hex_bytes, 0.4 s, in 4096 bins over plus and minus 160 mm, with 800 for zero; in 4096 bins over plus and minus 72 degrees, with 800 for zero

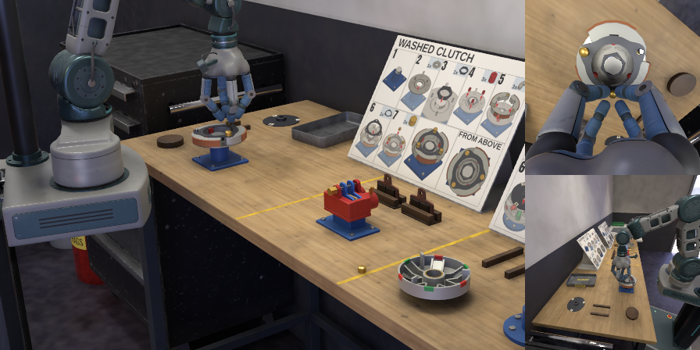R -107 549 1890, 0 100 0, -27 0 96, 19, tips 0 -19 158, 19 0 158, 0 19 157, -19 0 157. Base. Camera 654, -2 35 94, 100 5 0

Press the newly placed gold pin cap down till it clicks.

80080287A800800800F118008418007BE8008008007B7802844800801800800800
